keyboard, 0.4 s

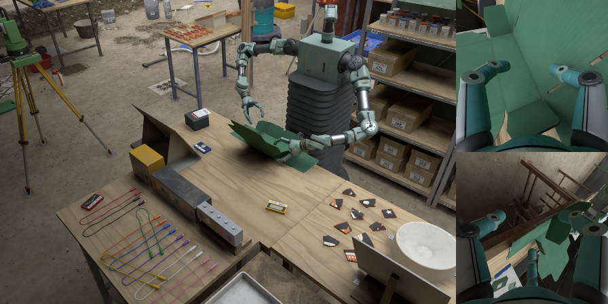R 118 1227 1987, 29 61 -74, 31 -79 -53, 96, tips 0 -56 146, 49 28 146, -48 28 147. L 239 1215 1615, -74 53 41, 67 53 52, 79, tips 0 40 145, 42 -24 146, -47 -29 147. Base. Camera 2030, -2 60 80, 100 4 0

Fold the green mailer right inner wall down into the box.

R> d8 f42 w5 k12 e4 l5 x1 L> z4
